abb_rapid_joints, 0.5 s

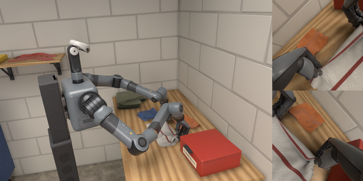R joints 29 36 -27 96 36 -89 33, 591 -230 39, -34 0 -94, 94 0 -34, 0, tips 15 41 123, 24 54 126, 6 45 123, -13 48 120. L joints 73 26 -79 73 68 -65 45, 633 -16 38, -33 11 -94, -88 32 35, 0, tips 16 -35 124, 24 -50 125, 6 -49 125, -13 -48 121. Torso joints 639. Base. Camera -120 -1192 844, 38 85 -37, 90 -43 -6
T_ROB_R: MoveAbsJ [28.6,36.1,-26.7,96.2,36.2,-89.2,33.3], vmax, fine, tool0;
T_ROB_R: g_MoveTo 0.0;
T_ROB_R: Set_thumb [15.1,40.8,122.6];
T_ROB_R: Set_index [24.0,53.6,125.6];
T_ROB_R: Set_middle [5.6,45.3,123.2];
T_ROB_R: Set_ring [-12.6,47.6,120.5];
T_ROB_L: MoveAbsJ [72.5,26.4,-78.7,72.9,67.6,-65.0,44.6], vmax, fine, tool0;
T_ROB_L: g_MoveTo 0.0;
T_ROB_L: Set_thumb [16.0,-34.8,124.1];
T_ROB_L: Set_index [23.7,-49.6,124.7];
T_ROB_L: Set_middle [5.6,-48.5,125.1];
T_ROB_L: Set_ring [-12.6,-47.8,120.8];
Set_torso [638.7];
Set_base [0.0,0.0,0.0];

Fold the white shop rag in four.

T_ROB_R: MoveAbsJ [32.2,34.6,-27.9,88.0,36.4,-85.6,30.9], vmax, fine, tool0;
T_ROB_R: g_MoveTo 0.1;
T_ROB_R: Set_thumb [22.5,77.6,101.0];
T_ROB_R: Set_index [22.0,26.9,112.1];
T_ROB_R: Set_middle [5.6,35.8,117.1];
T_ROB_R: Set_ring [-12.2,48.3,120.4];
T_ROB_L: MoveAbsJ [73.3,19.8,-78.6,60.2,69.5,-62.8,38.4], vmax, fine, tool0;
T_ROB_L: Set_thumb [23.3,-77.7,100.7];
T_ROB_L: Set_index [21.6,-24.8,111.4];
T_ROB_L: Set_middle [5.6,-35.6,117.4];
T_ROB_L: Set_ring [-12.3,-47.8,120.8];
